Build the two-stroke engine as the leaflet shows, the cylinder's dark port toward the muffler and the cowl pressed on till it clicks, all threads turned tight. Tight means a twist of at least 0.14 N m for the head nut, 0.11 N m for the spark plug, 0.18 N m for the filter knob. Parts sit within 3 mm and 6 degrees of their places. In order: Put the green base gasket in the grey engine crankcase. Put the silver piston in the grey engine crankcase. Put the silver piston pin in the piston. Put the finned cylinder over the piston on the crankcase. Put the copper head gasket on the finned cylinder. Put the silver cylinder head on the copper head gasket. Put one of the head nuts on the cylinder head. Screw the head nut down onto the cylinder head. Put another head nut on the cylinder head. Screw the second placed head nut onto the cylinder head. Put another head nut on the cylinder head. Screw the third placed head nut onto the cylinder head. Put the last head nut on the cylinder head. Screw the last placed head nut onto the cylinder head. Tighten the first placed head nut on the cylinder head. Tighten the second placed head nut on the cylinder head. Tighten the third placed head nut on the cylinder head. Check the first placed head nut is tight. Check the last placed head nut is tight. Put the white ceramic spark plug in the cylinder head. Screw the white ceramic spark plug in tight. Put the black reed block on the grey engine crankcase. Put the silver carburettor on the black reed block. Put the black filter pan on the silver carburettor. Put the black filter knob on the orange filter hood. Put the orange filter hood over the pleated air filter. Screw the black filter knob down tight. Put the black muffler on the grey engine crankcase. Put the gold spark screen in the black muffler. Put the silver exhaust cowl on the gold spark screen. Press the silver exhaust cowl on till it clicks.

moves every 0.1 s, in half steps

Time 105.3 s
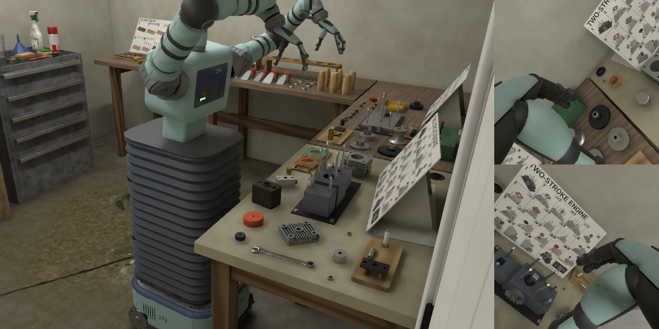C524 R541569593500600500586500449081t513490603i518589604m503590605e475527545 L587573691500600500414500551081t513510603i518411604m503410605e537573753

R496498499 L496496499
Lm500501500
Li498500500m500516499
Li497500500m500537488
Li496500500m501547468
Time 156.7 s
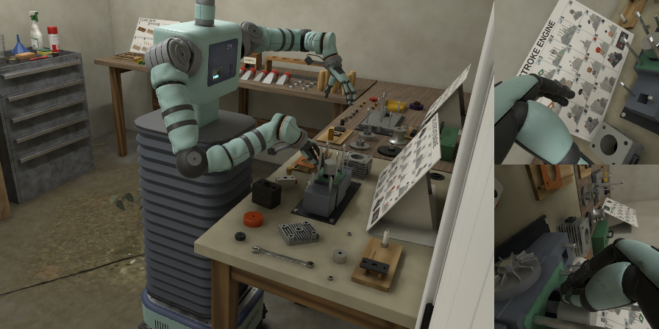C524 R567644573554582480544492589000t512537605i518544606m504544605e471624528 L588604626500600500438500579081t513514601i518407602m503407603e567568718

R476486511t501500499i499500499m500502500
R458476521t500492500i500508500m500508500
R461470519t500487500i501513501m500511501
R474468511i500510499m500510500
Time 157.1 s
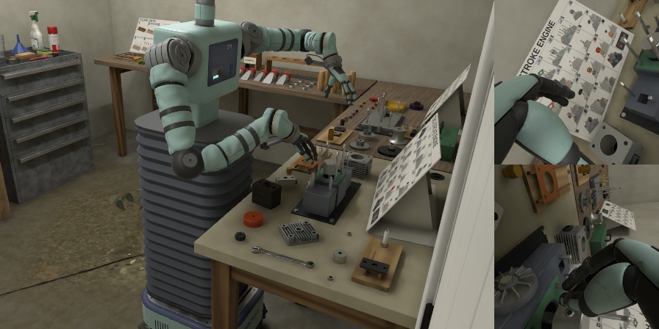C524 R561640576554581480544492589007t512531604i518550606m504550605e468625528 L588604626500600500438500579081t513514601i518407602m503407603e567568718

R486480504i500506499
R496492501
hold
hold
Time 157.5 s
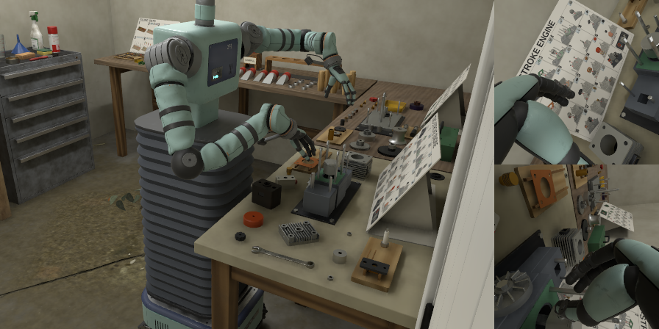C524 R559638577554582480544492589020t512524605i518556605m504556605e468625528 L588604626500600500438500579081t513514601i518407602m503407603e567568718

R492492485505510504500 L504512499500512500500
R485488468510520507500 L511528497500524500500
R479486458512526508500 L516536496500530500500
R479486452514530510500e475506501 L520540496500534500500
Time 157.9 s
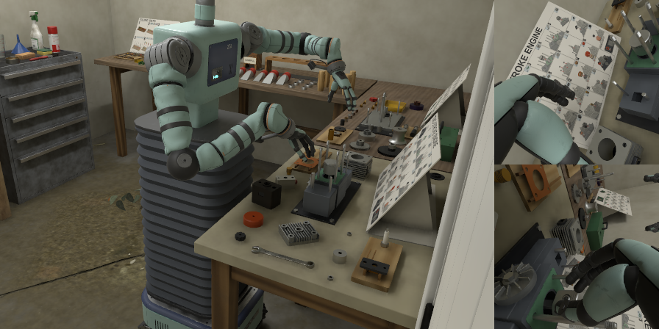C524 R556636571548585479556489582020t512523605i518556605m504556605e464625527 L591610625500600500451500587081t513514601i518407602m503407603e566572718

R479486452515532511500 L520542496500536500500
R479484452515532511500 L520542498501536498500
R480484450513532512500 L520542498499534498500
R480486450513532512500 L520542496498534499500
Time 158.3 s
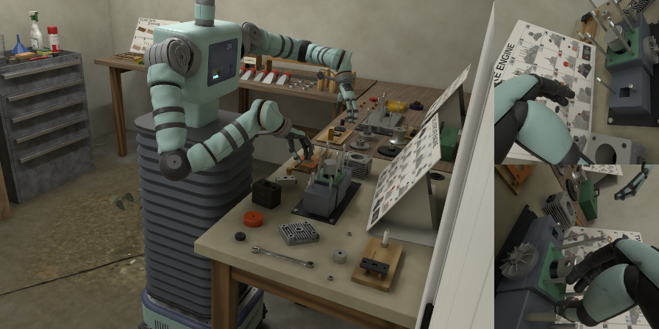C524 R552633560535592479575486564020t512523605i518556605m504556605e460626526 L596620624500600500477500597081t513514601i518407602m503407603e566580716

R478486449514530510500 L520542496501536498500
R477486451514530510500 L520542496501536498500
R480484450515532513500 L520542496501534498500
R480484450515532513500 L520542496501534498500
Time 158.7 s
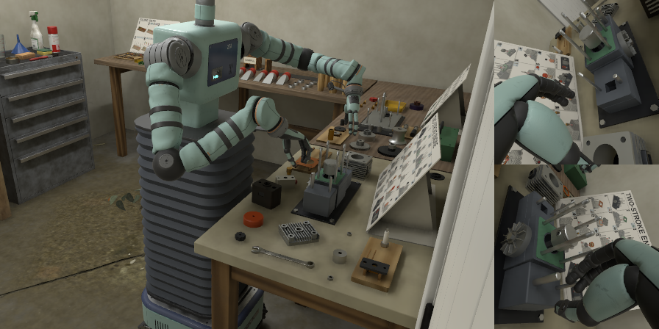C524 R547631549521596484589487543020t512523605i518556605m504556605e456624523 L601630623500600500504500600081t513514601i518407602m503407603e568587709

R478486449514532510500e490494491 L520542496501536498500
R478486449514532510500e491494489 L520542498501536498500
R477486451513530512500e493488483 L520540498501534498500
R479484452513530512500 L520540496501534498500
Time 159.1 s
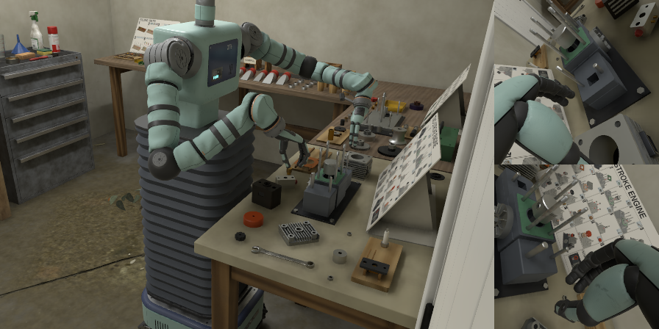C524 R542628538510599491598492519020t512523605i518556605m504556605e454622520 L606640623500600500531501595081t513514601i518407602m503407603e570593700

R480486454514528510500 L518538497501532498500
R481488459512526510500 L515532498502528501500
R485490468508520507500 L511524497502522499500
R490492478505514504500 L507516498501514498500
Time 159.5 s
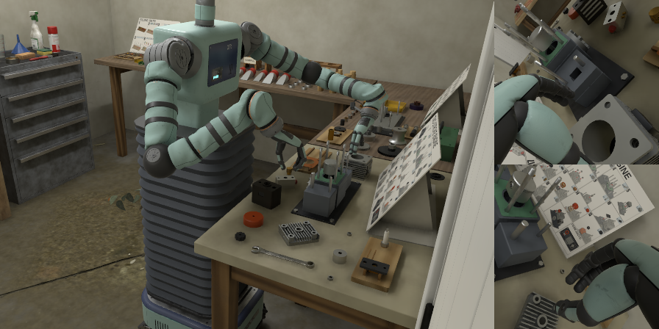C524 R538626529502600499600498499020t512523605i518556605m504556605e452618516 L610649622499600500551500586081t513514601i518407602m503407603e572596690

R493494489503508503500 L502506501501506498500
L499498502501502498500
hold
R499498502
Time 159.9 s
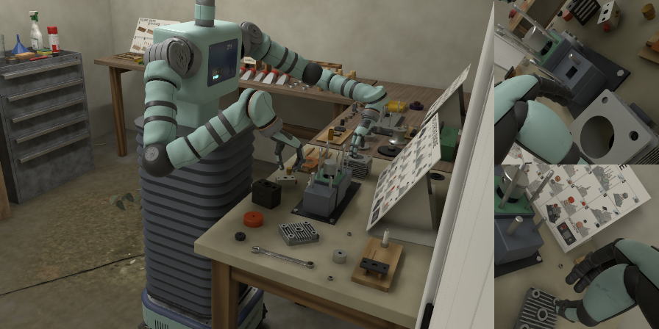C524 R538626527500600500600500496020t512523605i518556605m504556605e451617515 L610650622500600500554500584081t513514601i518407602m503407603e572596688

hold
hold
R499498502
hold
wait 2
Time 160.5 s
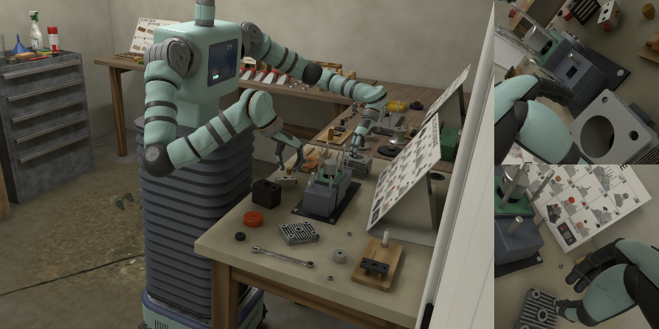C524 R538626528500600500600500496020t512523605i518556605m504556605e452618515 L610650622500600500554500584081t513514601i518407602m503407603e572596688

L498522501
L497546503
L498546501
L498536499
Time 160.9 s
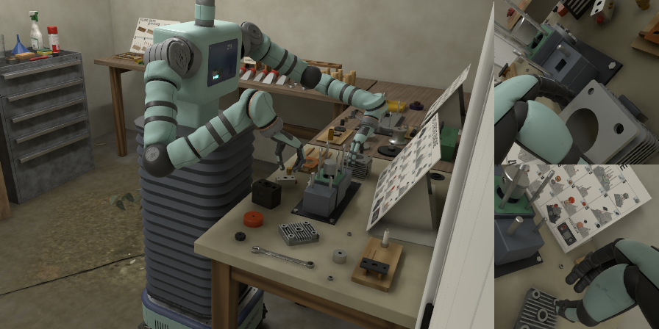C524 R538626528500600500600500496020t512523605i518556605m504556605e452618515 L610658622500600500554500584081t513514601i518407602m503407603e571599686

L496520501
hold
hold
hold
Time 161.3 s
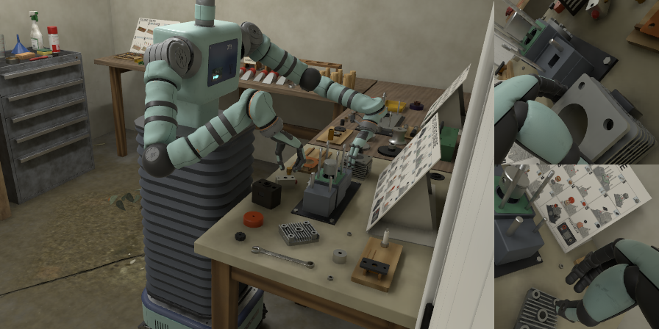C524 R538626528500600500600500496020t512523605i518556605m504556605e452618515 L610661622500600500554500584081t513514601i518407602m503407603e570601685

L500496500500498500500t500498501i500504502m500502501
Lt500496502i500506502m500504502
Lt500496502i500506502m500504502
Lt500496502i499500500m500504501
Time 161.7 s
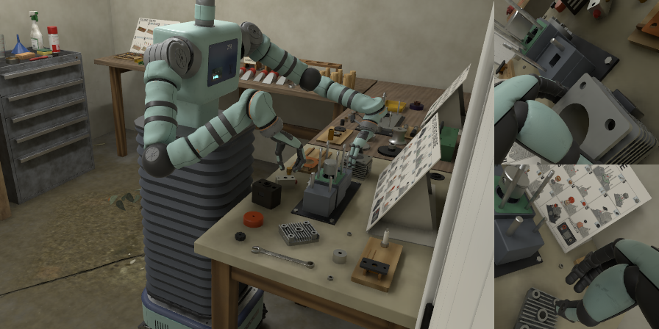C524 R538626528500600500600500496020t512523605i518556605m504556605e452618515 L610660622500600500553500585081t512512602i518411604m503410605e570601685

Lt500501499i500498499m500504500
Li500498499m500505500
Lt501499500m500506500
Lm500506500
Lt501486505i500504501m500503500
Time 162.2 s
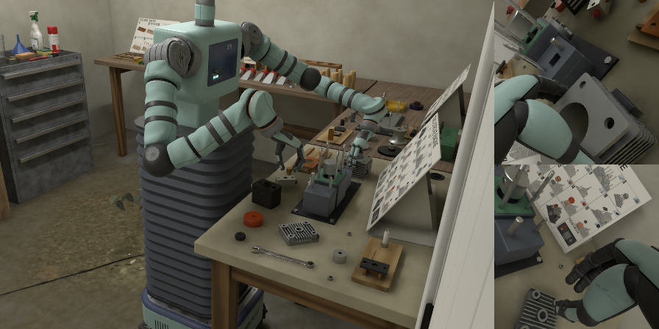C524 R538626528500600500600500496020t512523605i518556605m504556605e452618515 L610660622500600500553500585081t512516600i518408603m503415605e570601685

Lt500473507i499512503m500507501
Rt500497500i500503500m500503500 L496494499498498499500t501461506i499520504m500512501
Rt500491500i500508500m500508500 L490470491498490501500t500461504i499522504m500516501
Rt500486500i500513500m500513500 L485440481499482502500t501465503m500517500
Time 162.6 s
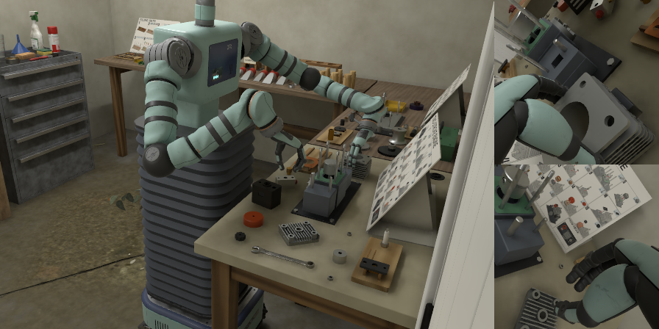C524 R538626528500600500600500496026t512521605i518559605m503559605e452618515 L610658621500600500550500587080t513505605i517411603m503414605e570600687

Rt500483500i500516500m500516500 L480418471500474500500t500469501i500522503m500519499
Rt500482500i500518500m500518500 L473408465500468500500t499469501
Rt501481499i500518500m500518500 L470408460498464499500
Rt501484498i500515499m500516500 L470412460498464499500
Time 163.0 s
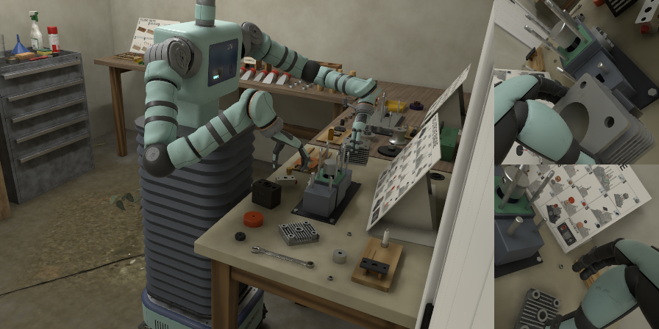C524 R538626528500600500600500496067t512500605i518580606m503580605e452617515 L605640614500600500528500596078t512505605i518414604m503415605e572594694

L470416460498464501500
L472418460499464502500
L472426460499464502500
L470434460498464501500
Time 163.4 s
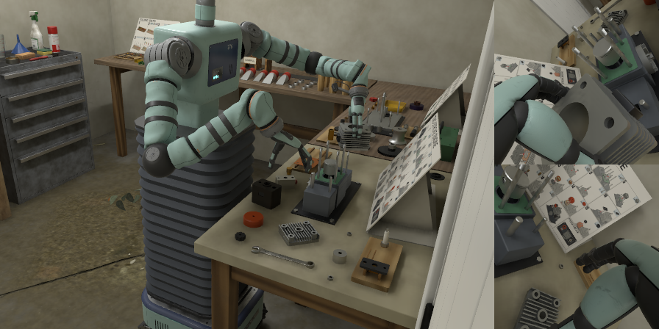C524 R538626528500600500600500496081t513490603i518589604m503589605e452617515 L599624604500600500500500600078t512505605i518414604m503415605e575586695

L472442462498464499500
L472448462500464500500
L470450460499466502500
L470454460498466501500t500470501i499520503
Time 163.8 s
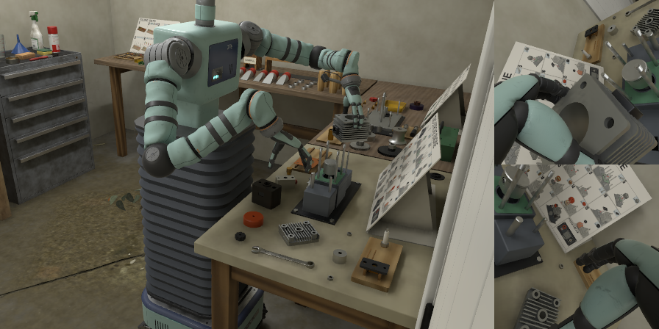C524 R538626528500600500600500496081t513490603i518589604m503589605e452618515 L593613596500600500473500596078t512505605i518414604m503415605e578580690

L472466460498464499500
L470478462500464500500
L470486462500464500500
L472490462500464500500
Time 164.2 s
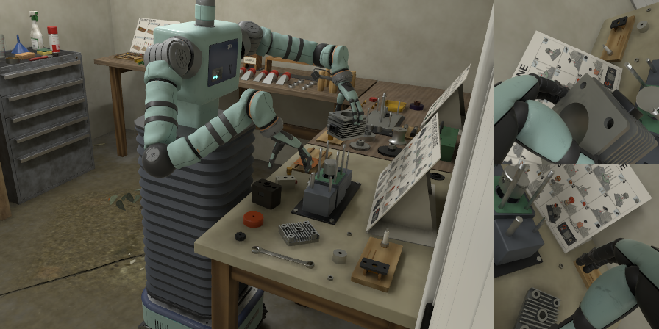C524 R538626528500600500600500496081t513490603i518589604m503589605e452617515 L587609586500600500448500585078t512505604i517414604m503415605e580576680

L472492462498464499500
L470494460498464499500
L470494462500464500500t500471502m501518500
L472492462500464500500
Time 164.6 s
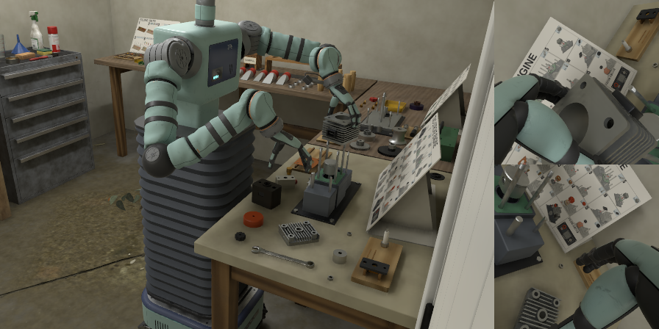C524 R538626528500600500600500496081t513490603i518589604m503589605e452617515 L581609577500600500426500567078t512505604i518414604m503415605e581574666

L473492465498466499500
L476492470498472499500
L482496478500478500500
L487500488500486500500
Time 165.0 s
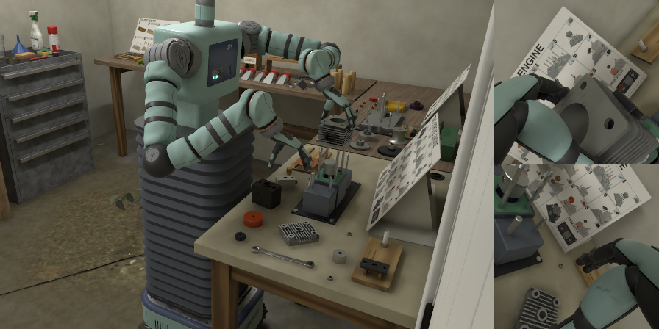C524 R538626527500600500600500496081t513490603i518589604m503589605e452617515 L576609570500600500413500549079t511506604i518415604m504416606e579571653

L493498496500494500500
L498496501
Lt501471502
hold
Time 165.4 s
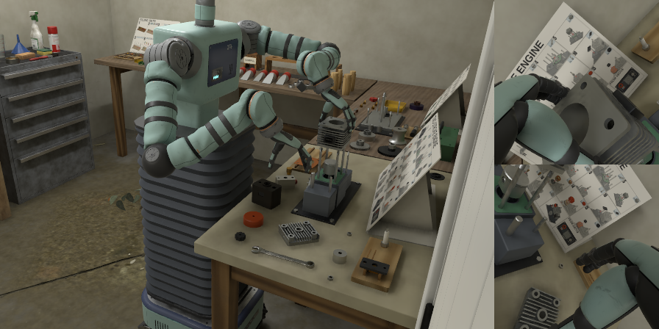C524 R538626527500600500600500496081t513490603i518589604m503589605e452618515 L576610569500600500412500547078t511506604i518415604m504416606e579571651

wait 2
L499492504
R498496506 L498492506500498500500
hold
L499494504
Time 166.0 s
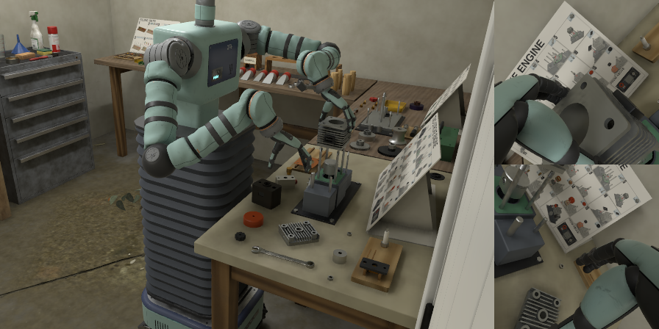C524 R538626528500600500600500496081t513490603i518589604m503589605e452618515 L576610569500600500411500546078t512506604i518415604m504416606e579571652

hold
R498496501
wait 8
Lt501473503i500520503m499517500
L497492503
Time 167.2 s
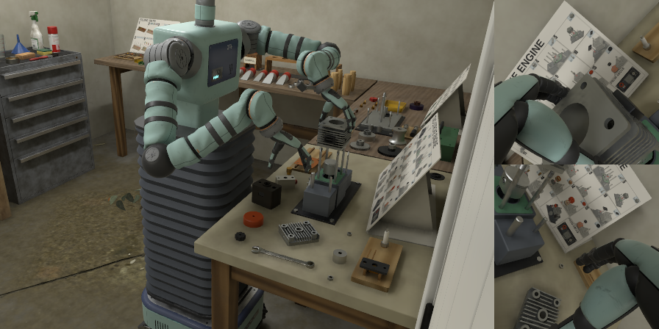C524 R538626528500600500600500496081t513490603i518589604m503589605e452617515 L576610569500600500411500546078t512506604i518415604m504416606e579571652

L493490502501500502500
L491490501
L496498501501498502500
L498504501
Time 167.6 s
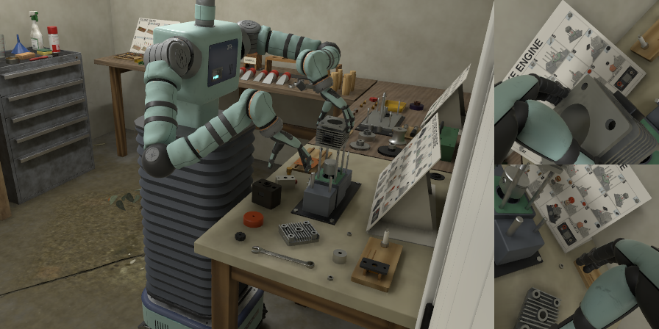C524 R538626528500600500600500496081t513490603i518589604m503589605e452617515 L575610569498600501411498545080t512509604i518415605m503417606e579571651

L497508503500500500500
L499504504
L499500504
hold
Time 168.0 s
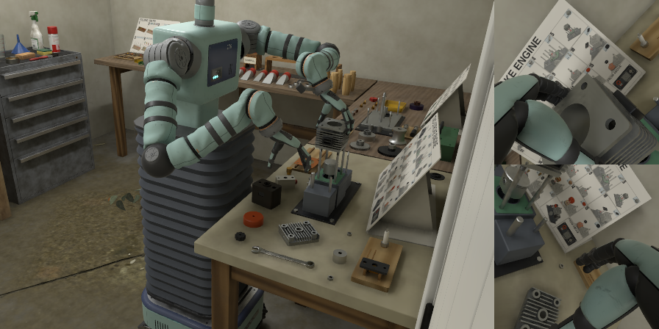C524 R537626528500600500600500496081t513490603i518589604m503589605e452617515 L575612569498600501411498545081t512509604i518415605m503417606e579572651

hold
hold
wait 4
L499488502
L499478502
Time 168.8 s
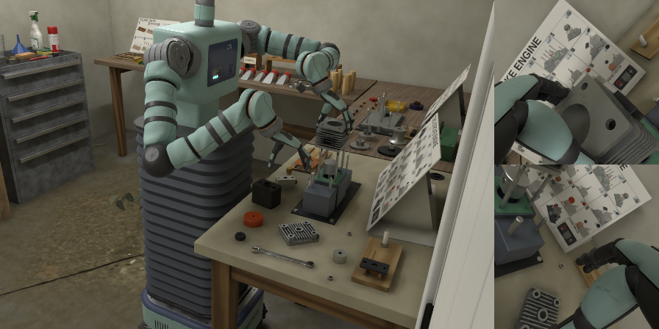C524 R538626528500600500600500496081t513490603i518589604m503589605e452618515 L575611569498600501411498545081t512509604i518415605m503417606e579571651

L499478502
L497486503
hold
hold
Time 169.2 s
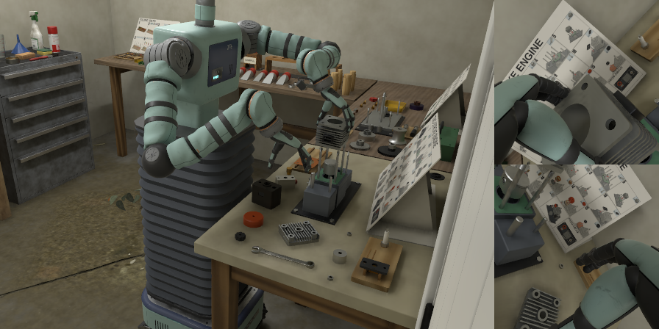C524 R538626528500600500600500496081t513490603i518589604m503589605e452617515 L575609569498600501411498545081t512509604i518415605m503417606e579570651

hold
hold
hold
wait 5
L503496503497502497500
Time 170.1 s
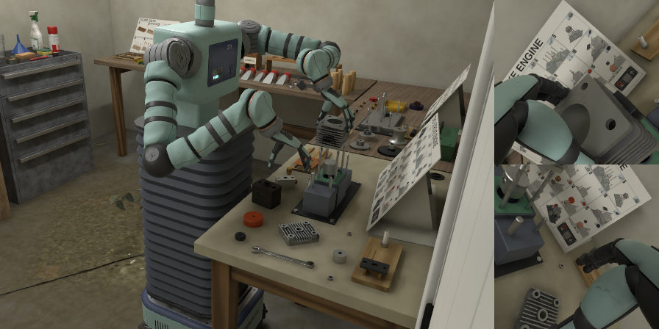C524 R538626528500600500600500496081t513490603i518589604m503589605e452617515 L575609569498600501411498545081t512509604i518415605m503417606e579570651

L505498504495502496500
L503502503
L501506502
L499508504e497522503
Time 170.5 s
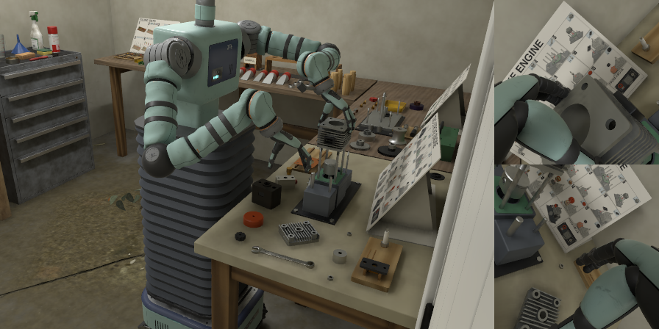C524 R538626528500600500600500496081t513490603i518589604m503589605e452617515 L576611569499600499411500546081t512509604i518415605m503417606e579572652

L497506503t500470503i499520502m501516499e498518501
Le498506499
hold
L499494504
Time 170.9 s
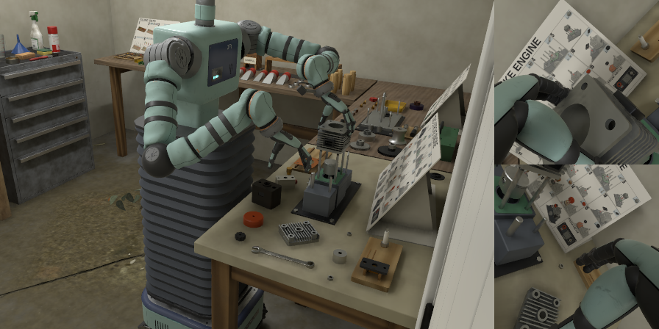C524 R538626528500600500600500496081t513490603i518589604m503589605e451617515 L576613569499600499411500546079t512508604i518416605m504417606e578574652

hold
hold
hold
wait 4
L498518501
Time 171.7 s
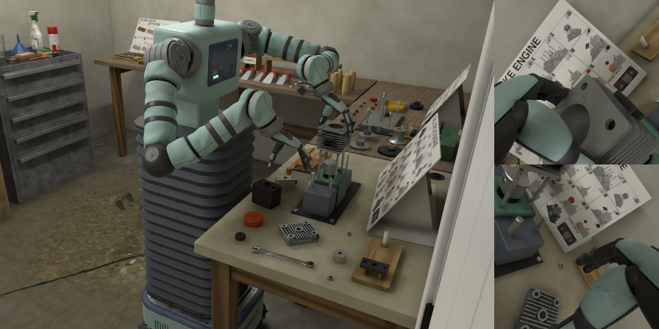C524 R538626528500600500600500496081t513490603i518589604m503589605e451617515 L576613569499600499411500546079t512508604i518416605m504417606e578575652

L498542501
L499546504
L499540504
L499530504
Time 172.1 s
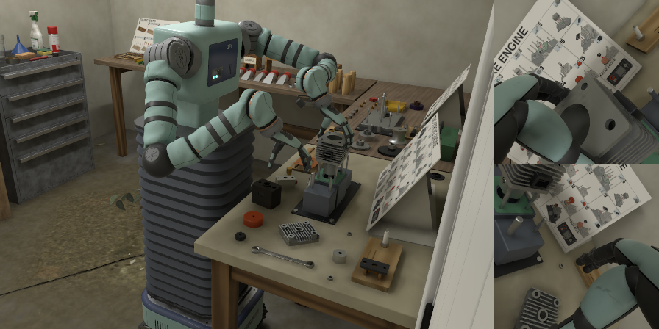C524 R538626528500600500600500496081t513490603i518589604m503589605e451617515 L576624569499600499411500546079t512508604i518416605m504417606e577581653

L497518503
L497504503
hold
hold
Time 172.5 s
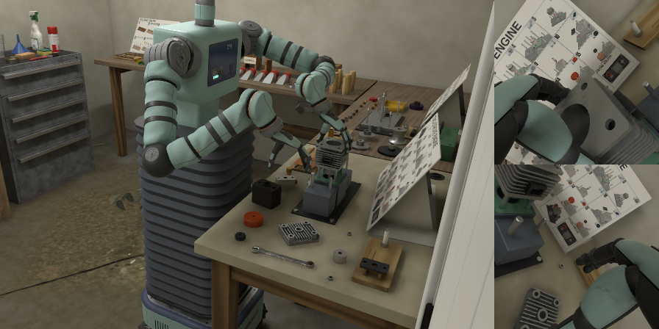C524 R538626528500600500600500496081t513490603i518589604m503589605e451617515 L576627569499600499411500546079t512508604i518416605m504417606e576583653

hold
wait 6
L499514502
L499534502
L499534504
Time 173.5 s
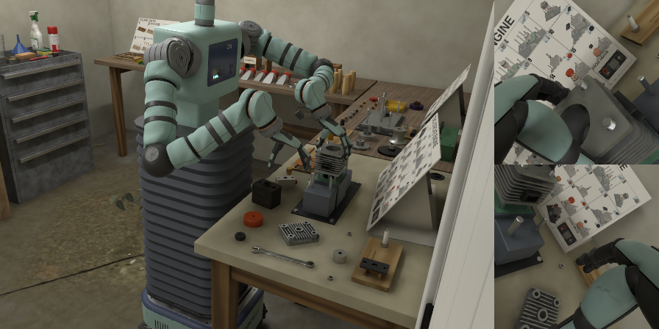C524 R538626528500600500600500496081t513490603i518589604m503589605e451617515 L576633569499600499411500546079t512508604i518416605m504417606e575586653

L499526504
L499518504
L497512503
hold
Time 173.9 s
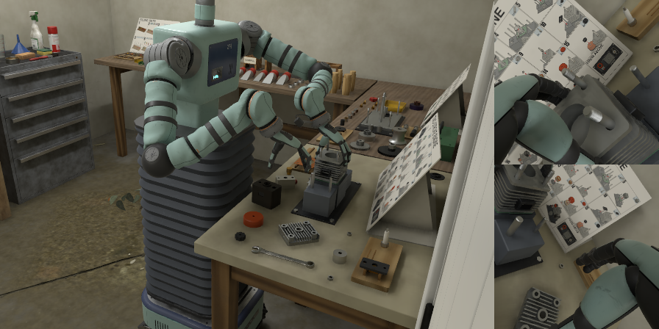C524 R538626528500600500600500496081t513490603i518589604m503589605e451617515 L576638569499600499411500546079t512508604i518416605m504417606e574589653

hold
L499494504
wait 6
L499496502498502499500t500482503i500511502m500509500
Lt500497501i500502501m500502500
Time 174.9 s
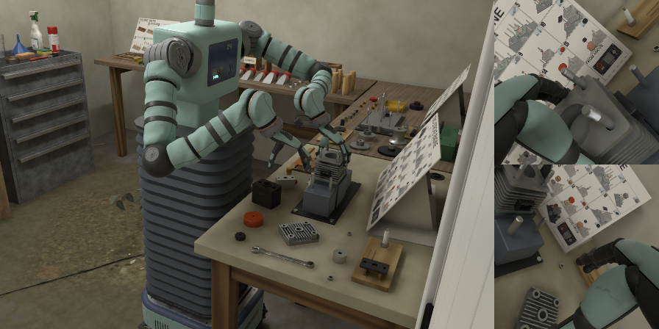C524 R538626528500600500600500496081t513490603i518589604m503589605e451617515 L576638569500600498412501547079t512508604i518416605m503417606e574589654

L499496504500500500500t500501500i500499500m500499500
Lt500501499i500499500m500498500
Lt500500499i500499500m500498500
Lt500501499i500499500m500498500
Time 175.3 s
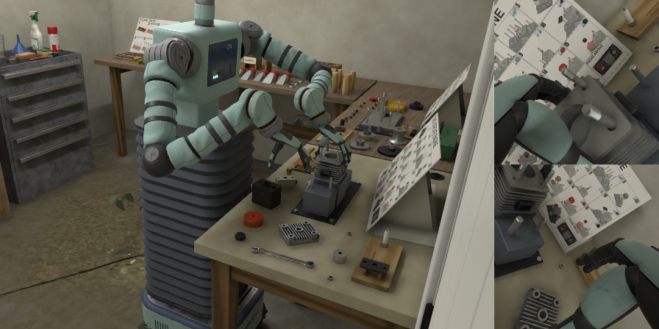C524 R538626528500600500600500496081t513490603i518589604m503589605e451617515 L576638569500600499412501547081t513511603i518413604m503415606e574589654

L498496501500502500500t500505498i500495499m500493498
Li500492497
Lt500502499i499493497m500494498
L499498504i500499499m500497498
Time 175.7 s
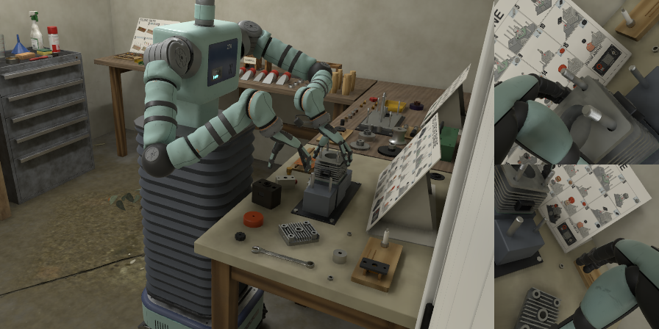C524 R538626528500600500600500496081t513490603i518589604m503589605e451617515 L576638569500600499412501547081t513515601i518406602m503408604e574589654

Li500500499
Li500500499
L497498503500498500500i500499498
Li500499497
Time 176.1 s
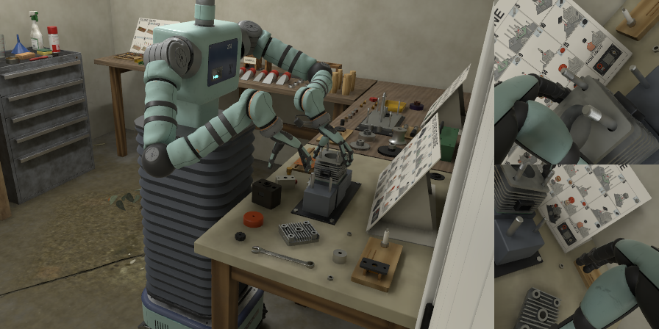C524 R538626528500600500600500496081t513490603i518589604m503589605e452617515 L576638569500600499412501547081t512515601i518407603m503407603e574589653

hold
L499496502
Li500499500
hold
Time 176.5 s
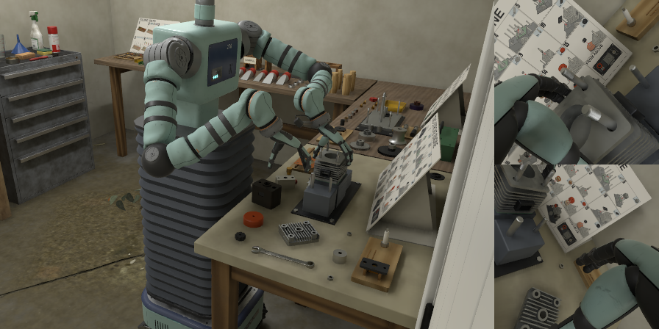C524 R538626528500600500600500496081t513490603i518589604m503589605e452617515 L576638569500600499412501547081t512515601i518406601m503407603e574589653

hold
hold
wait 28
L499476504
L499456504e511474499
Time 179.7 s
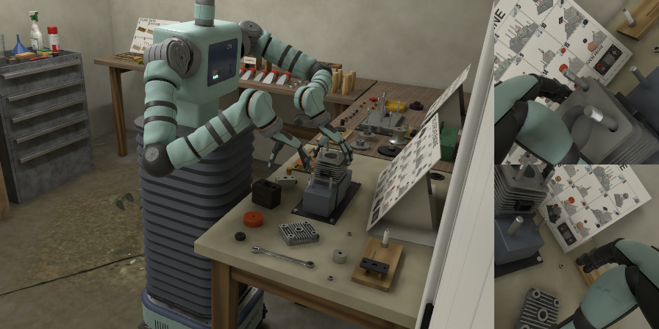C524 R538626528500600500600500496081t513490603i518589604m503589605e452617515 L576636569500600499412501547081t512515601i518407602m503407603e575588653

L499456502
L499464502
L499478502
hold
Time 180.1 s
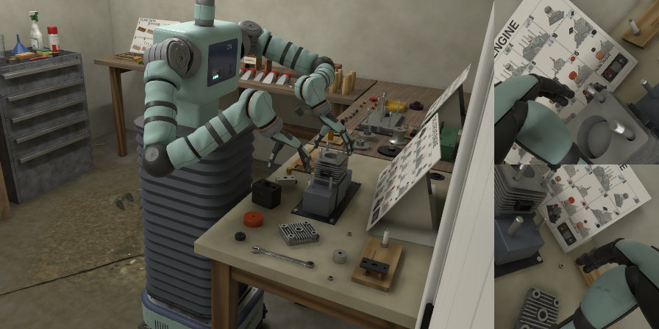C524 R538626528500600500600500496081t513490603i518589604m503589605e452617515 L576629569500600499412501547081t512515601i518407602m503407603e576584653

hold
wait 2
Lt500499501i499501501m500507501
Lt500498501i497502501m500531496
Lt500497502i496503502m501550479
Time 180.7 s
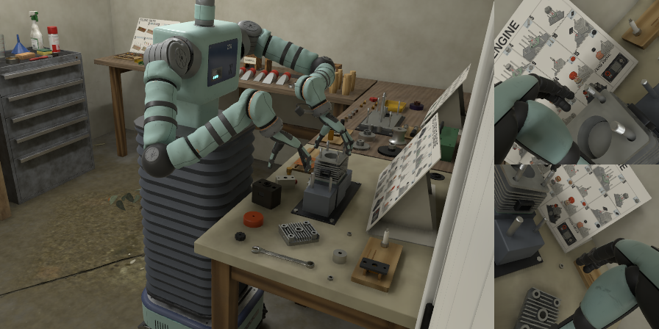C524 R538626528500600500600500496081t513490603i518589604m503589605e452617515 L576629569500600499412501547081t512514602i516408602m504426602e576584653

Lt500497502i496504502m501545464
Li498503501m500526465
Lm500509482
Lm501503492
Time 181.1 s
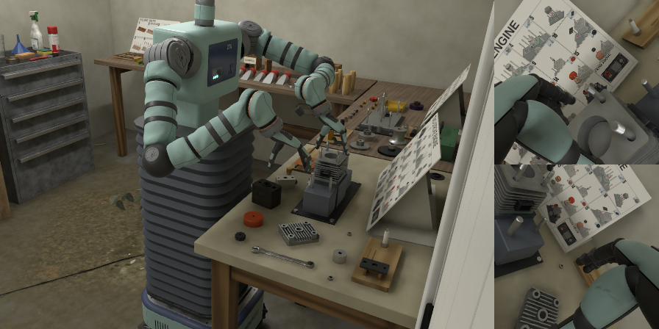C524 R538626528500600500600500496081t513490603i518589604m503589605e452617515 L576629569500600499412501547061t512511603i513414605m504463566e576584653

Lm501501496
hold
hold
L495468515t500492501i499504500
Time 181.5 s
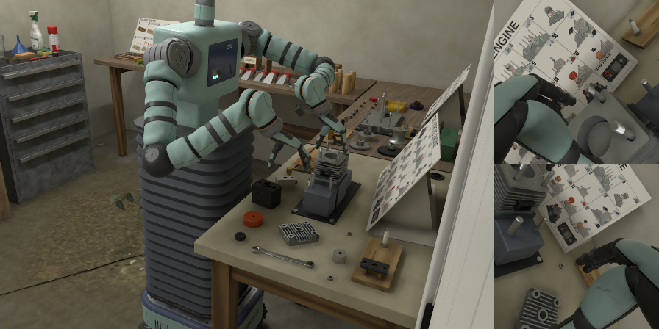C524 R538626528500600500600500496081t513490603i518589604m503589605e452617515 L576628569500600499412500547059t512511603i513415605m505463563e576584653

L494442534501500502500t500488498i499509494
L490448560503500505500t500485493i499510491
L484468581504502507500t500487487i500508488
L483498589506502508500t501490489i501508489
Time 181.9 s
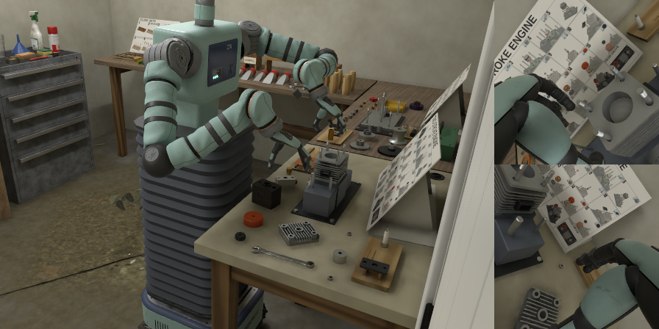C524 R538626528500600500600500496081t513490603i518589604m503589605e452617515 L573619583496600500412497547035t513493595i513428596m505463563e580578663

L483528589506502508500t501489493i501510494
L484546587506502508500t501490497i501510497
L485552583506502508500t501490499i501509499
L484556581506502508500t501492500
